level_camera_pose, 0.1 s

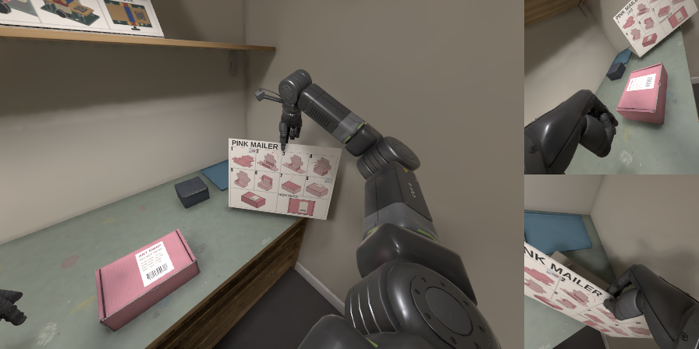R 89 285 600, -4 98 -20, 17 21 96, 0, tips 15 38 124, 23 49 125, 7 50 124, -10 43 56, -22 42 51. L -438 416 110, 4 97 26, -16 26 -95, 0, tips 21 -44 81, 17 -48 125, 6 -44 75, -10 -41 66, -22 -39 59. Base. Head -41 33. Camera 592, 2 57 82, 100 -3 0
R522571400496598480517521596000t500500500i500500500m500500500r500500500l500500500 L390604278504597526484526405000t500500500i500500500m500500500r500500500l500500500 B500500500 E500500

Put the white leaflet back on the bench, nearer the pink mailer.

R521571398499598479504521598000t505533482i495482491m498486491r500499500l501499500 Li499500500
